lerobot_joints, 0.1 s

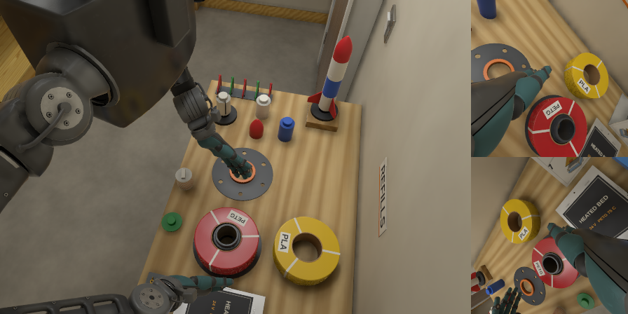R joints 35 91 -86 125 128 -25 49, 275 -225 225, -18 96 -20, 46 -10 -88, 30, tips 55 104 75, 26 143 97, 4 154 101, -17 145 98. L joints -44 13 -46 131 -36 -54 136, 216 -35 181, 39 -78 -48, -41 -62 67, 29, tips 55 -104 75, 26 -143 97, 4 -153 102, -18 -145 97. Torso joints 746. Base. Camera 441 -443 1026, -23 49 -84, 90 43 0
{"right_j1.pos": 35.1, "right_j2.pos": 91.4, "right_j3.pos": -86.3, "right_j4.pos": 124.7, "right_j5.pos": 127.5, "right_j6.pos": -24.6, "right_j7.pos": 49.3, "right_grip.pos": 31, "right_thumb_x.pos": 55.1, "right_thumb_y.pos": 103.8, "right_thumb_z.pos": 74.6, "right_index_x.pos": 26.3, "right_index_y.pos": 143.0, "right_index_z.pos": 97.0, "right_middle_x.pos": 4.2, "right_middle_y.pos": 153.7, "right_middle_z.pos": 101.4, "right_ring_x.pos": -17.5, "right_ring_y.pos": 144.7, "right_ring_z.pos": 97.6, "left_j1.pos": -43.9, "left_j2.pos": 12.8, "left_j3.pos": -45.9, "left_j4.pos": 130.7, "left_j5.pos": -36.2, "left_j6.pos": -54.5, "left_j7.pos": 136.2, "left_grip.pos": 30, "left_thumb_x.pos": 55.1, "left_thumb_y.pos": -104.1, "left_thumb_z.pos": 74.6, "left_index_x.pos": 26.4, "left_index_y.pos": -143.2, "left_index_z.pos": 96.7, "left_middle_x.pos": 4.5, "left_middle_y.pos": -153.3, "left_middle_z.pos": 102.0, "left_ring_x.pos": -17.6, "left_ring_y.pos": -145.0, "left_ring_z.pos": 97.4, "t1.pos": 745.9, "forward.pos": 0.0, "left.pos": 0.0, "turn_left.pos": 0.0}

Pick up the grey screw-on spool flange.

{"right_j1.pos": 35.2, "right_j2.pos": 91.9, "right_j3.pos": -86.3, "right_j4.pos": 124.7, "right_j5.pos": 128.5, "right_j6.pos": -24.2, "right_j7.pos": 49.0, "right_grip.pos": 31, "right_thumb_x.pos": 55.2, "right_thumb_y.pos": 103.6, "right_thumb_z.pos": 75.0, "right_index_x.pos": 25.7, "right_index_y.pos": 142.4, "right_index_z.pos": 97.5, "right_middle_x.pos": 4.0, "right_middle_y.pos": 152.9, "right_middle_z.pos": 101.8, "right_ring_x.pos": -17.4, "right_ring_y.pos": 144.7, "right_ring_z.pos": 97.6, "left_j1.pos": -41.0, "left_j2.pos": 11.8, "left_j3.pos": -49.4, "left_j4.pos": 126.9, "left_j5.pos": -46.5, "left_j6.pos": -60.4, "left_j7.pos": 137.9, "left_grip.pos": 30, "left_thumb_x.pos": 55.1, "left_thumb_y.pos": -104.0, "left_thumb_z.pos": 74.6, "left_index_x.pos": 26.9, "left_index_y.pos": -143.4, "left_index_z.pos": 97.4, "left_middle_x.pos": 4.5, "left_middle_y.pos": -152.9, "left_middle_z.pos": 101.8, "left_ring_x.pos": -17.4, "left_ring_y.pos": -145.2, "left_ring_z.pos": 97.5, "t1.pos": 745.8, "forward.pos": -0.1, "left.pos": 0.1, "turn_left.pos": 0.0}
